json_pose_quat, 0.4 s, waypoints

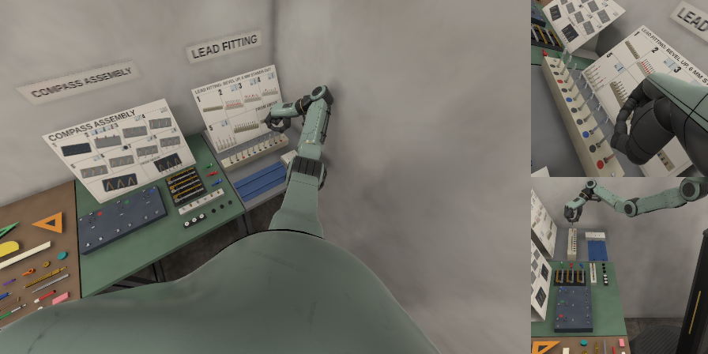R 769 147 909, 0 23 -97, 14 96 23, 0, tips 22 49 127, 25 63 128, 8 52 84, -13 49 74. Base. Head 14 56. Camera 95 17 1532, 54 14 -83, 25 -97 0
{"arm": {"position": [0.769, 0.147, 0.909], "rotation": [0.007, -0.069, -0.991, -0.118], "gripper": 0.000, "thumb": [0.022, 0.049, 0.127], "index": [0.025, 0.063, 0.128], "middle": [0.008, 0.052, 0.084], "ring": [-0.013, 0.049, 0.074]}, "base": [0.000, 0.000, 0.000], "head": [0.250, 0.980]}

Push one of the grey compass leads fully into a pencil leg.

{"arm": {"position": [0.769, 0.147, 0.896], "rotation": [0.010, -0.070, -0.991, -0.116], "thumb": [0.023, 0.056, 0.125], "index": [0.026, 0.057, 0.127], "middle": [0.008, 0.053, 0.083], "ring": [-0.013, 0.049, 0.075]}, "head": [0.247, 0.980]}
